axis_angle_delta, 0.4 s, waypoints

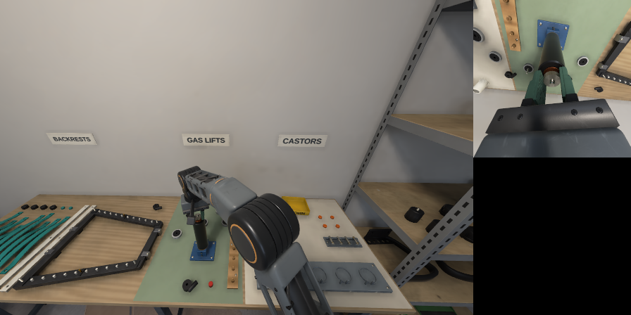R 468 336 249, 0 0 -100, -33 94 0, 27. Base. Camera 31 168 766, 87 2 -49, 2 -100 0

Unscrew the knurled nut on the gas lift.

position: 0.0 0.0 0.2; rotation: 0.00 0.00 -1.00 14.5; gripper: 4.2
base: 0.0 0.0 0.0
